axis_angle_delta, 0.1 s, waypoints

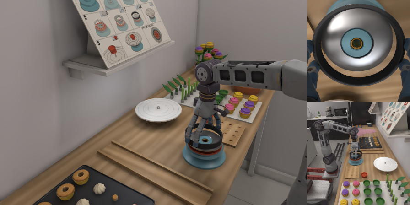R 673 -121 103, 0 1 -100, 21 98 1, 126, tips 19 -75 145, 18 76 145, -18 76 145, -18 -75 145. Camera 412 624 652, 48 -74 -47, -84 -54 -2

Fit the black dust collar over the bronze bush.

position: -0.8 -0.1 -0.4; rotation: -0.41 0.91 -0.02 0.4; gripper: 12.0; thumb: 0.0 0.8 0.3; index: 0.0 -1.2 0.4; middle: 0.0 -1.2 0.4; ring: 0.0 1.2 0.4
